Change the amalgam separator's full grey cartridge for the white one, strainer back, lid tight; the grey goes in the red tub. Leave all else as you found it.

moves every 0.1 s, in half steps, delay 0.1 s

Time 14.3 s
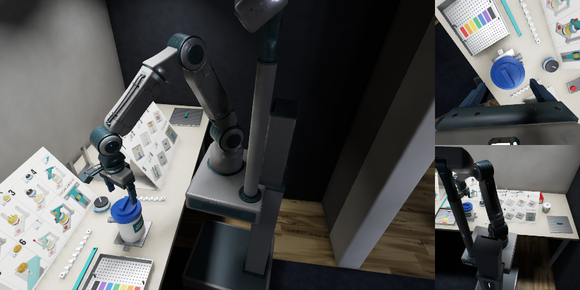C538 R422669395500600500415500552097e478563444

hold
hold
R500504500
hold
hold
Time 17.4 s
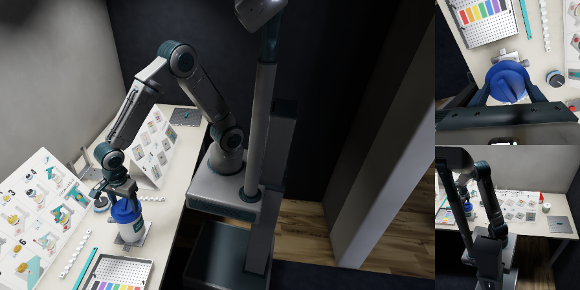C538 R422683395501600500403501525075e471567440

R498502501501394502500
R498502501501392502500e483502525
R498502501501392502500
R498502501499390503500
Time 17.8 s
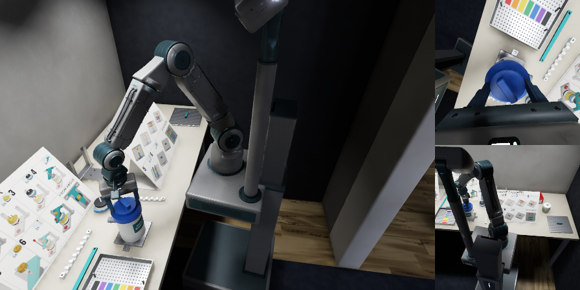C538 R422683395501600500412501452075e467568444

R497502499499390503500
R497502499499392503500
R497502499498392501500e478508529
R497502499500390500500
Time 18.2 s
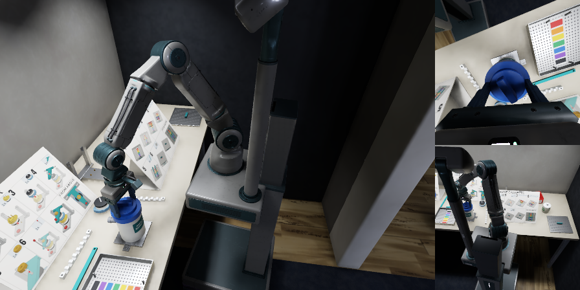C538 R422683395500600501481501402075e463569450

R497502499500390500500
R497502499498392501500
R497502499498392501500
R497502499500392500500e471518533
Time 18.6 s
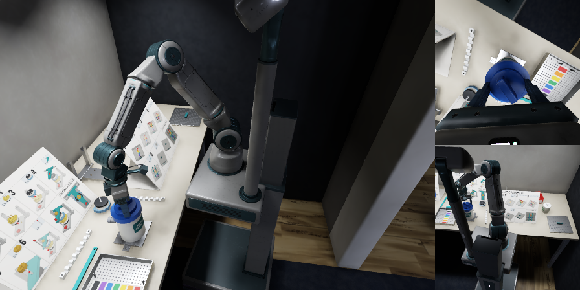C538 R422682395500600500556500417075e458572456

R497502499500390500500
R497504499500390500500
R497504499500392500500
R499504498500392500500e467528533
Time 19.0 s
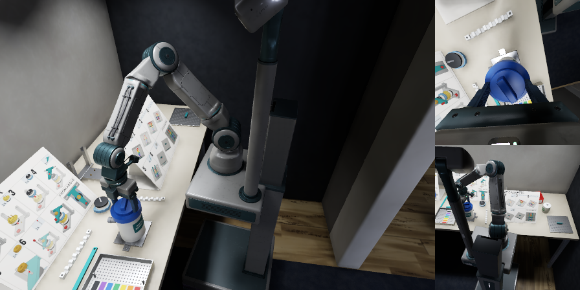C538 R422682395500600500598500482075e452576462

R499504498500390500500
R499504498500390500500
R499504498500392500500
R499504498500392500500e466538532
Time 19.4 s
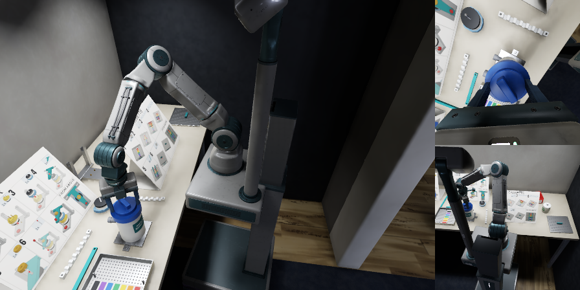C538 R422682395500600500582500557075e445582469

R499504498500390500500
R500504500502390499500
R500504500502392499500
R500504500502392499500e468544524
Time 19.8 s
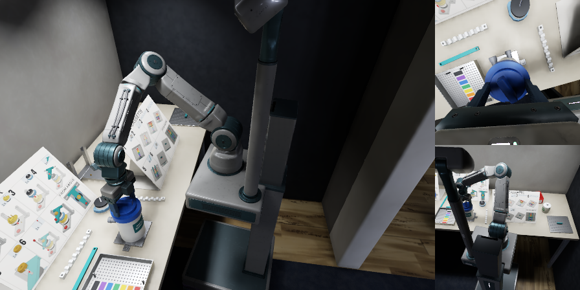C538 R421682395500600499527501596075e440588473

R500504500502390499500
R500504500502390499500
R500504500503392501500
R500504500501394502500e475542514
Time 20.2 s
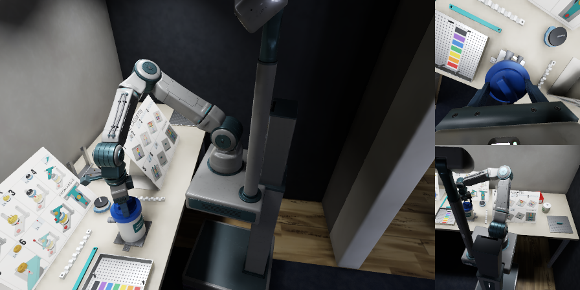C538 R422682395501600499443501582075e433599479

R501504502501408502500
R499504503501426502500
R499504503503448501500
R499504503503466501512
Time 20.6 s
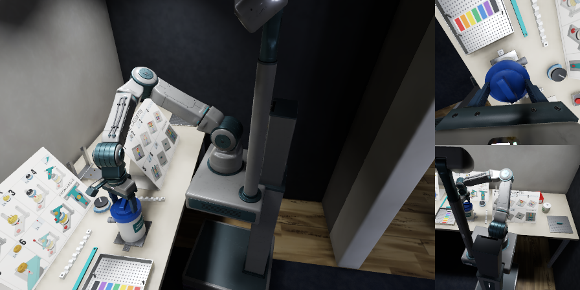C538 R422682394500600499406501534075e429606481

R499504503503484501500
hold
hold
hold
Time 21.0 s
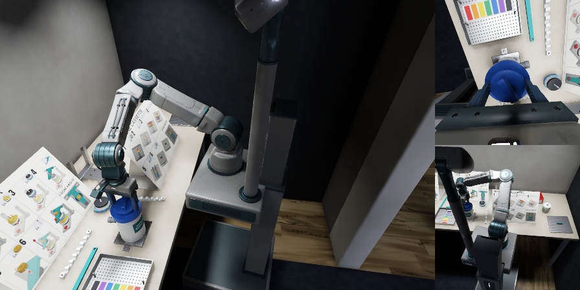C538 R422682394501600500403501524075e429606481

hold
hold
hold
hold
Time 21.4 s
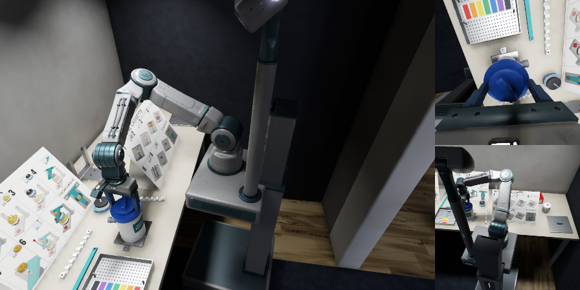C538 R421682395500600500403500524087e429606481

hold
R501504497
R502504496
hold
hold
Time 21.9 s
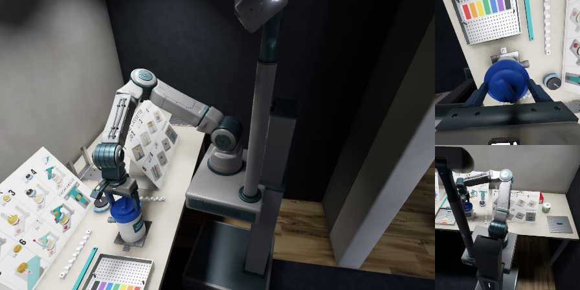C538 R421682395500600500403500525087e429606480

hold
R499502498500522500500e503496501
R499502498500550500500
R502502499498580501500
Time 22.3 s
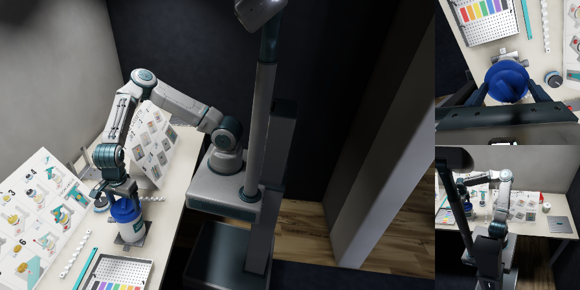C538 R421682395500600500406500535087e429606480

R502500499498600501500e521460491
R502500499500608500500
R499502498500610500500
R500502500500612500500e530456483
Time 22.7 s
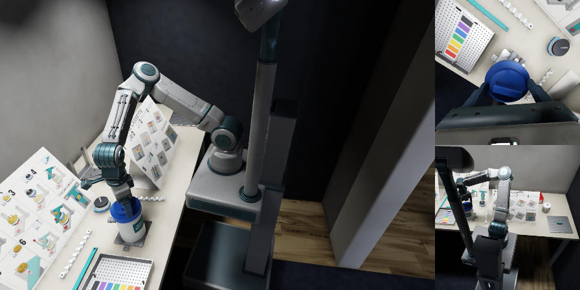C538 R421682395500600500460500592087e434596477

R502502499500612500500
R502502499500612500500
R501502497500612500500e531458478
R502500499498612501500
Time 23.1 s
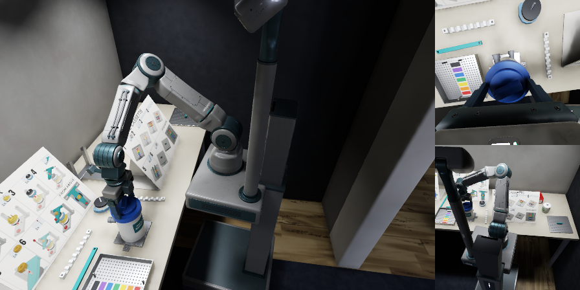C538 R422682395500600500530500595087e439589473

R500502500498612501500
R500502500500612500500
R501502497500610500500e532468472
R499500498500610500500
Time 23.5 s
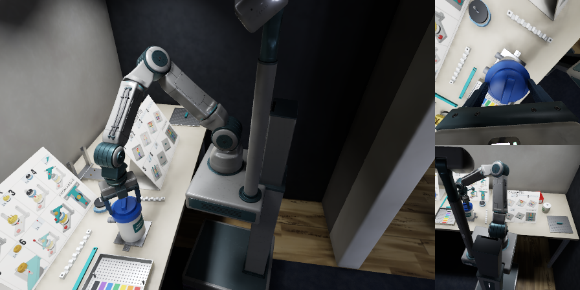C538 R422682394500600500594500535087e448580466

R501502502500612500500
R500502500500612500500
R501502497500612500500
R501500497500612500500e529480474
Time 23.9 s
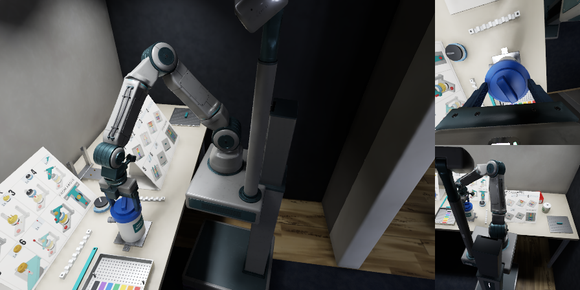C538 R422682395500600500590500457087e455574459

R500500500498610501500
R500502500498610501500
R502502499500612500500
R502502499499612498500
